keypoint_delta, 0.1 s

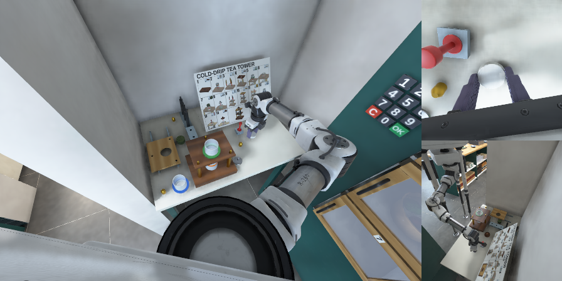R 221 689 550, 0 100 0, 76 0 65, 43. Base. Head 9 54. Camera 1448, 0 81 59, 100 0 0

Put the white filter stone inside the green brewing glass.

R500491499503500504495500498 B500500500
